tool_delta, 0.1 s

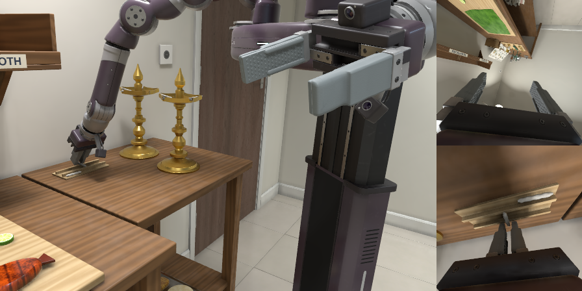R -430 370 1055, -48 80 35, -61 -1 -80, 13. L 60 27 317, -86 31 -41, 47 13 -88, 94. Base. Camera 403, 1 28 96, 100 -5 0

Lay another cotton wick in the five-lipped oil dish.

R501500500500500500487 L500500500 B500500500
